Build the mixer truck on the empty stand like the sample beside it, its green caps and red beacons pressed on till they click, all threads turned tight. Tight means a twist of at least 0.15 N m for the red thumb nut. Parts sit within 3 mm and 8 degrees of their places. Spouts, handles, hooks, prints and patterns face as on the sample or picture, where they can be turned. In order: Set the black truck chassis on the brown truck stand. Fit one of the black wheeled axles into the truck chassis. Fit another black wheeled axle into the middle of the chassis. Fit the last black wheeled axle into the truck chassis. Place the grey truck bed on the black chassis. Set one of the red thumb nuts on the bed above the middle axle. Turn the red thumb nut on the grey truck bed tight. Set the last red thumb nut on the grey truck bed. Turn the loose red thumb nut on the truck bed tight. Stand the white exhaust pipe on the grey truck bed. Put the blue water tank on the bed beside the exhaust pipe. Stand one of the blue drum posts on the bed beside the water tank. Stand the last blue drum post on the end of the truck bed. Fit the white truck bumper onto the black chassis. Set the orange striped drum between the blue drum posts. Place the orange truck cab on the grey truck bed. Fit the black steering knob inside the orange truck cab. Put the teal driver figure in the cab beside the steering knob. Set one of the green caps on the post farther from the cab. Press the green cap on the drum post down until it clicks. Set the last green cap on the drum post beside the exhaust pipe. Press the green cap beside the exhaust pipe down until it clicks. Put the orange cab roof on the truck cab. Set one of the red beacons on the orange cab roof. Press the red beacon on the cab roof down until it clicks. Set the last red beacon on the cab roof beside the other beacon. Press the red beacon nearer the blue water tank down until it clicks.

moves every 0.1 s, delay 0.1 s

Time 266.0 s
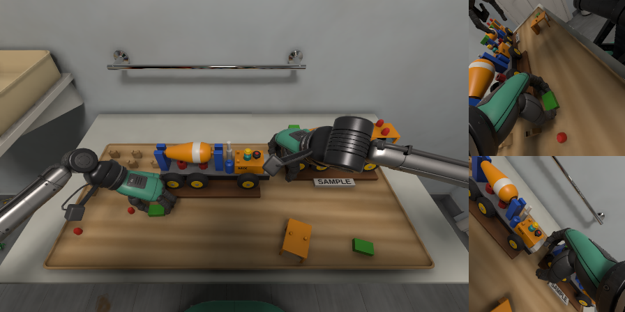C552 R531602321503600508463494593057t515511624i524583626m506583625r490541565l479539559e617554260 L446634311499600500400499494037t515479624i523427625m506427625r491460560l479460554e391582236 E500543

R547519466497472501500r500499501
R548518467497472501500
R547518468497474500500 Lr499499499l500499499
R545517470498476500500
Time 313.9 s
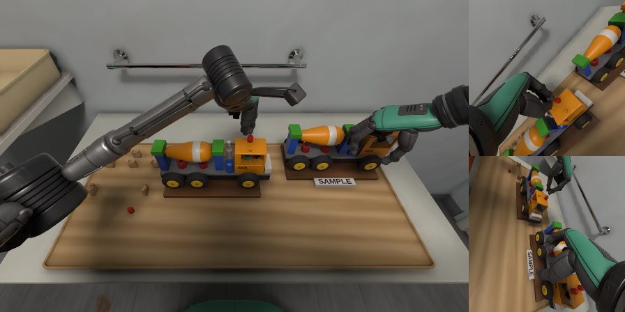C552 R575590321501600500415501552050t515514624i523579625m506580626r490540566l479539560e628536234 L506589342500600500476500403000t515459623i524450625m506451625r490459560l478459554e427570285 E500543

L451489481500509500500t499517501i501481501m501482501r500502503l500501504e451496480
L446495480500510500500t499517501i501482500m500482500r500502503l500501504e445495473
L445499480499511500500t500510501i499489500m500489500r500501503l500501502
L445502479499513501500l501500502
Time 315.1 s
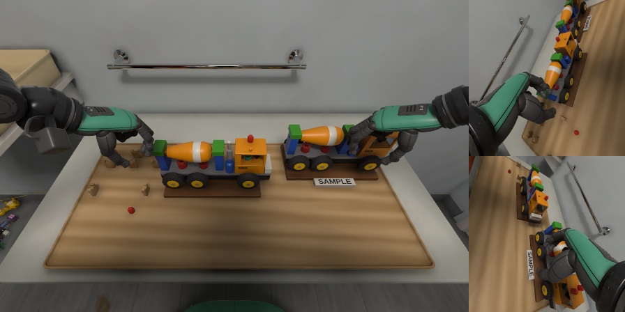C552 R575590322501600501415501552050t515514624i523579625m506580626r490540566l479539560e629536235 L441587316499600500429499429031t515476624i524430626m506430625r490460566l479461560e373540234 E500543

L460532485500513500500
L471544490500511500500
L484553494499510500500
L493556497500510500500
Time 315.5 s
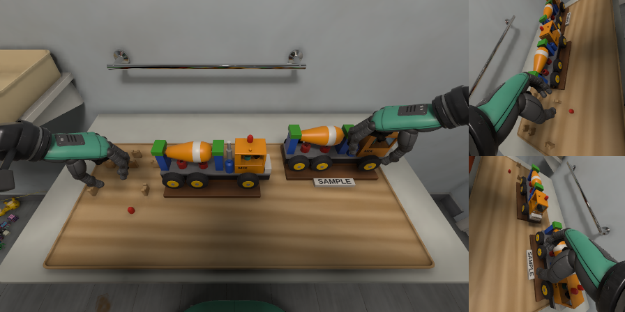C552 R575590322501600501415501552050t515514624i523579625m506580626r490540566l479539560e628536235 L428604312499600501419499442031t515476624i524430626m506430625r490460566l479461560e372530229 E500543

L499554498500507500500
L500549499500504500500
L501539499
L501528500
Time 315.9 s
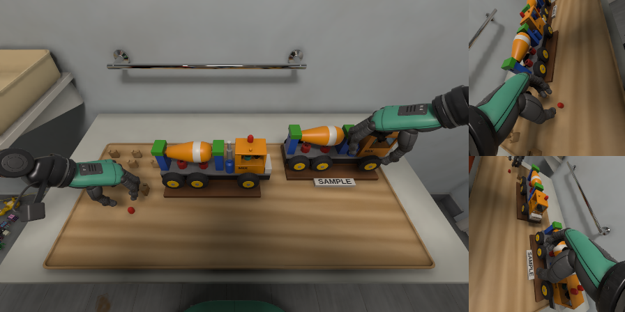C552 R575590322501600501415501552050t515514624i523579625m506580626r490540566l479539560e629536235 L428622311499600500415499448031t515476624i524430626m506430625r490460566l479461560e373541231 E500543

L500515500
L500506500
hold
hold
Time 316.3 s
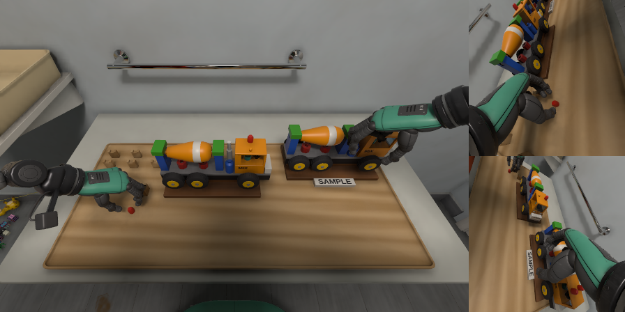C552 R575590322501600501415501552050t515514624i523579625m506580626r490540566l479539560e629536235 L428628311499600500415499448031t515476624i524430626m506430625r490460566l479461560e373546232 E500543

hold
L499506500
L498513499501499500500t500497500i499504500m500503500
L499515499t500495500i499506500m500505500
L499512499i500506500m500505500
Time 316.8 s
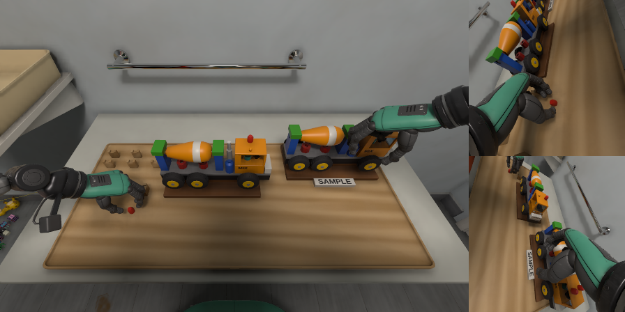C552 R575590322501600501415501552050t515514624i523579625m506580626r490540566l479539560e628536235 L427632311499600501415500447026t515474624i524433626m506433625r490460566l479461560e374548232 E500543

L500507500t500496500i500506500m500505500
Lt500496500i500506500m500505500
Lt500496500i500506500m500505500
Lt500496500i500507500m500505500
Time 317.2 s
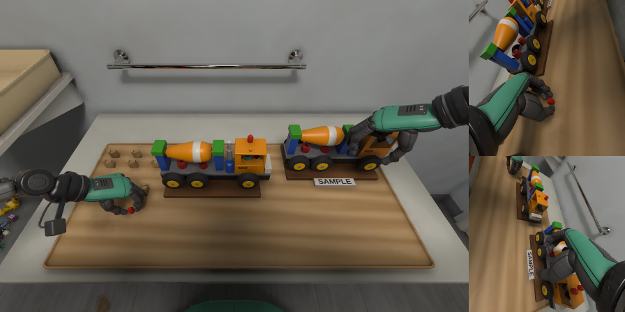C552 R575590322501600501415501552050t515514624i523579625m506580626r490540566l479539560e628536235 L427634311499600501415500447014t515469624i524440626m506439625r490460566l479461560e374549232 E500543

Lt500496500i500507500m500505500
Lt500501500i500502499m500505500
Lm500505500
L500500499m500505500
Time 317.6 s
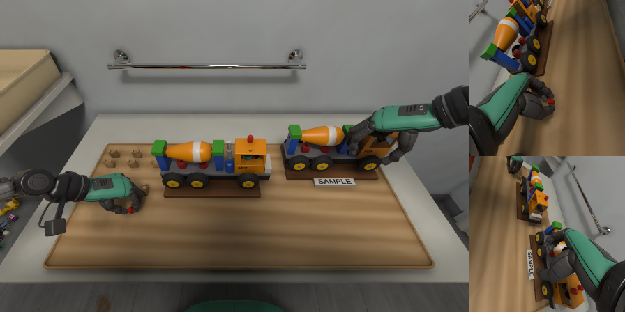C552 R575590322501600501415501552050t515514624i523579625m506580626r490540566l479539560e628536235 L427634311499600501415500447011t515469625i524443626m506444625r490460566l479461560e374549232 E500543

Lt500494499i499504499m500501499
Lt501486496i499507498m500503497r500500498l500500498
Lt502479494i498510497m499506496r500500497l500500497
L500494500t502484495i498509497m499506497l501500497
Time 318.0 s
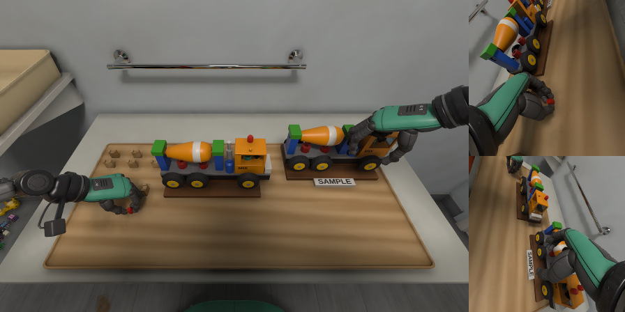C552 R575590322501600501415501552050t515514624i523579625m506580626r490540566l479539560e628536235 L427634311499600501415500447007t515467624i524444626m506446625r490460564l479461558e374549232 E500543

L500484500r500500497l501500497
L500470501i498510496r500500497
L500456500l500500498
L500446500499501500500r500500497l500500498
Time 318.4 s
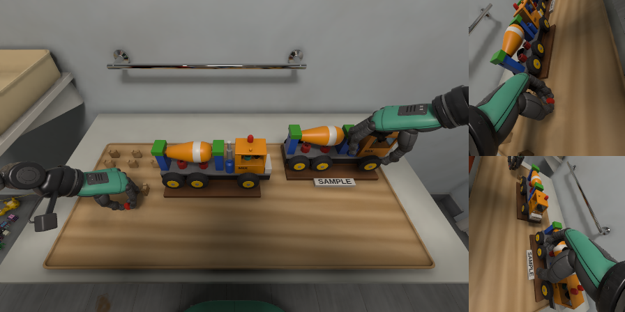C552 R575590322501600500415501552050t515514624i523579625m506580626r490540566l479539560e629536235 L427625311499600501415500447006t515466624i525443626m506447624r490460561l479461556e373545232 E500543

L501441500499502500500t502485495i497510496l500500498
L506442502499503500500t502483494i497511496m500506497r500499497l500499498
L514445505500504500500t503481493i496512495m500507496l500499498
L527453508500505500500t503480493i497513495m500508496
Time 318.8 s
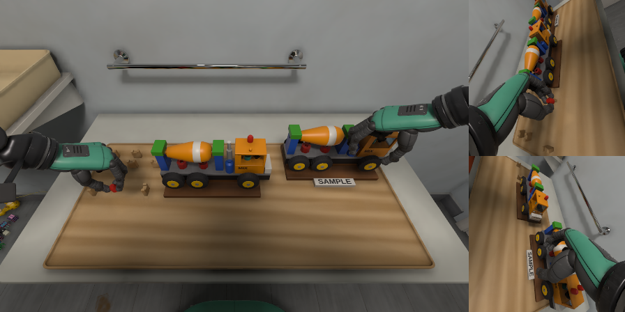C552 R575590322501600501415501552050t515514624i523579625m506580626r490540566l479539560e628536235 L429602312499600501414499449006t514466624i525444626m506447624r491460558l479460553e372533229 E500543

L539464512499505500500r499499499l500499498e505541525
L549476515499505500500r499499499e512555539
L555486517500505500500t502487496i497510497m499504498l500499499
L557493516500505500500r500499499
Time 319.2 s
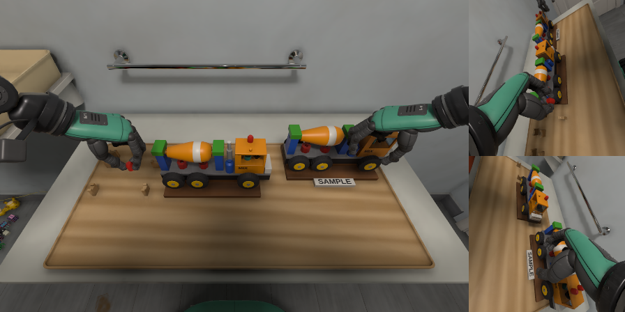C552 R575590322501600501415501552050t515514624i523579625m506580626r490540566l479539560e629536235 L445589317499600500410499455005t515466624i525444626m506447624r490459557l478459551e374545238 E500543

L557495516500505500500
L557495516500505500500i497511496r500498499
L557496516500505500500
L558495516501505499500t503484495i497512495m500505498
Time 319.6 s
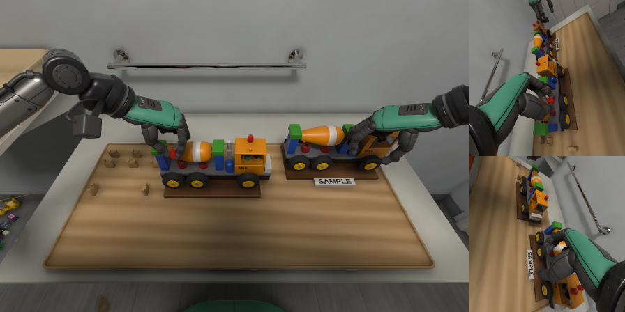C552 R575590322501600501415501552050t515514624i523579625m506580626r490540566l479539560e629536235 L468587323499600499408499462006t514466624i525444626m505447624r490457556l478459551e387562258 E500543

L558496516501505499500t503482494i496513495m500506497
L557496516501505500500t503480492i496514494m500507496
L557497516500504500500
L554501514500504499500m500506497
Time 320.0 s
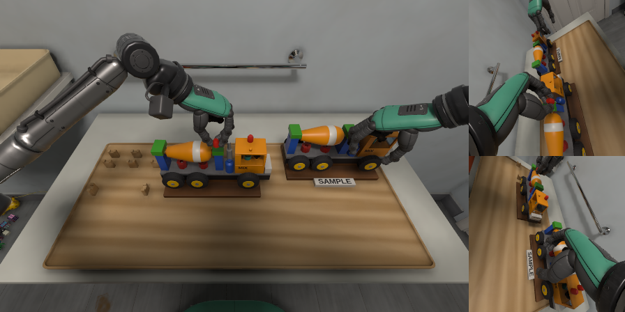C552 R575590322501600501415501552050t515514624i523579625m506580626r490540566l479539560e628536235 L494586331498600499405498469005t514466624i524444626m506447624r490457556l478459551e410566279 E500543

L548507513500503499500t503480493
L534513509501502499500
L518517505501501499500
L505516502
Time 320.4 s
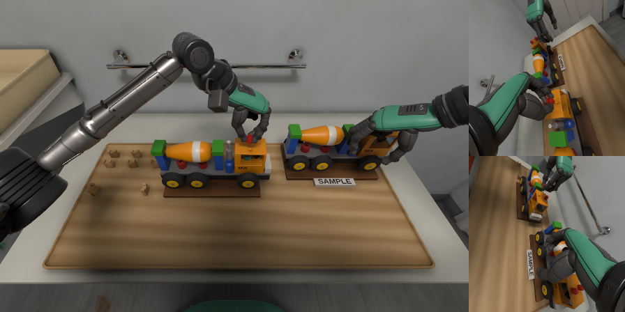C552 R575590322501600500415501552050t515514624i523579625m506580626r490540566l479539560e628536235 L509590335499600499404498472006t514466624i524444626m506447624r490457556l478459551e422568285 E500543

Lt502487496i498511496m500503499
hold
hold
Lt503486496m500504498
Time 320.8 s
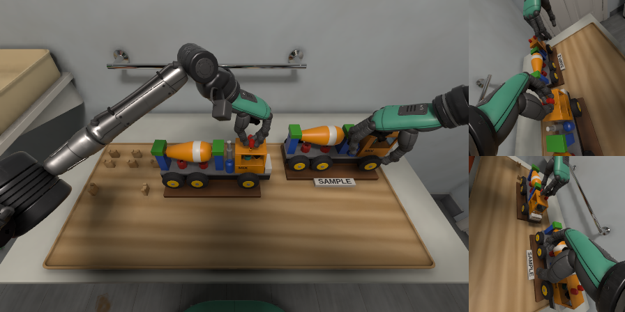C552 R575590322501600501415501552050t515514624i523579625m506580626r490540566l479539560e628536235 L509592336499600500404499472006t514466624i525444626m506447625r490457556l478459551e422569284 E500543

L500500499
L499502499500500501500
L499504499501500502500
L499506499501500503500
